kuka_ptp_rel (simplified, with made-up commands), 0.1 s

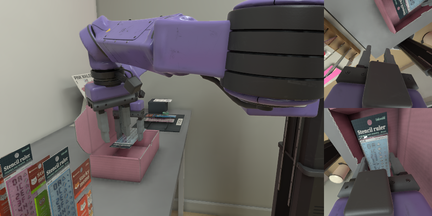R joints 93 8 75 83 -58 -91 15, 477 48 92, 0 0 -100, 100 -6 0, 64. L joints 82 71 102 116 -49 -109 32, 445 264 182, -1 -14 -99, -75 -65 10, 40. Torso joints 756. Base. Camera 267 735 358, 14 -96 -23, -99 -14 -1

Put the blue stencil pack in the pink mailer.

R: PTP_REL {A1 -1.78, A2 -0.65, A3 -1.22, A4 -1.22, A5 -2.06, A6 2.12, A7 -1.06}
R: GRIP(61.4)
L: PTP_REL {A1 0.02, A2 -0.09, A3 -0.01, A4 -0.04, A5 0.01, A6 -0.04, A7 0.07}
